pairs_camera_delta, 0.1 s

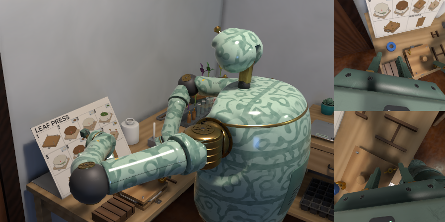R -19 257 1501, -8 66 75, 100 2 10, 50. L -261 203 1299, -30 49 82, 89 -16 42, 42. Base. Camera 1759, 4 -91 -42

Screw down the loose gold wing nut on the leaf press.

R: position x=+1 y=-10 z=-5 rotation rx=-0.8 ry=-5.6 rz=-4.6 | L: position x=+1 y=+0 z=+0 | base forward=+0 left=+0 turn_left=+0.0
